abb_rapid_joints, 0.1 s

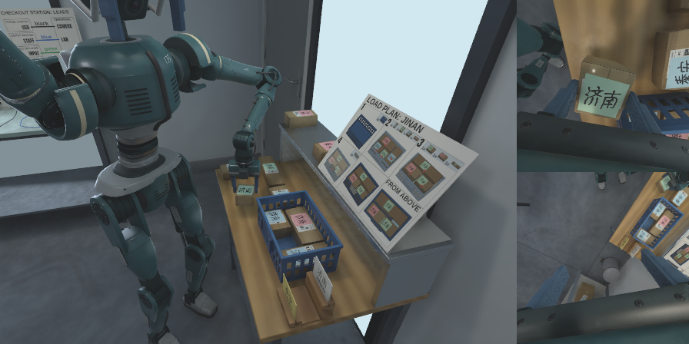R joints 151 33 -109 80 -42 115 -131, 371 -190 721, 0 0 -100, 0 100 0, 110. L joints 61 58 -112 126 45 -66 19, 257 225 113, 0 2 -100, 89 46 1, 71. Torso joints 500. Base. Camera 764 -528 775, -43 72 -54, 86 51 0
T_ROB_R: MoveAbsJ [150.9,33.1,-108.5,79.6,-42.4,115.1,-130.8], vmax, fine, tool0;
T_ROB_R: g_MoveTo 110.0;
T_ROB_L: MoveAbsJ [60.6,58.1,-112.2,126.1,45.4,-65.7,19.3], vmax, fine, tool0;
T_ROB_L: g_MoveTo 71.4;
Set_torso [500.5];
Set_base [0.0,0.0,0.0];

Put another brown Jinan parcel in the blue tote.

T_ROB_R: MoveAbsJ [150.9,33.2,-108.5,79.9,-42.5,114.9,-130.8], vmax, fine, tool0;
T_ROB_L: MoveAbsJ [68.1,57.5,-110.6,132.7,53.1,-71.9,9.8], vmax, fine, tool0;
T_ROB_L: g_MoveTo 58.0;
Set_torso [501.8];
